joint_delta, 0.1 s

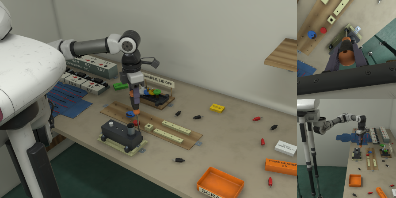R joints -48 97 77 118 77 99 149, 648 -84 212, -1 0 -100, -65 -76 1, 31. Torso joints 645. Camera -229 -677 892, 72 44 -55, 49 -87 -6

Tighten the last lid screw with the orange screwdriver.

R498515506499490487342491
